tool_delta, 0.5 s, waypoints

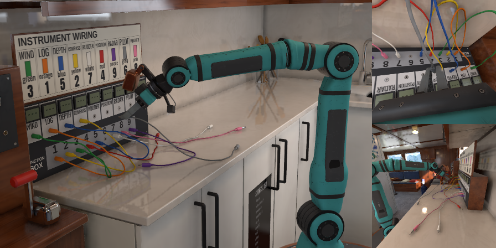R -206 368 1568, -76 65 10, -13 0 -99, 12. Camera 541, -1 25 97, 100 2 0

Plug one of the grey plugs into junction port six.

R528422572533500526488
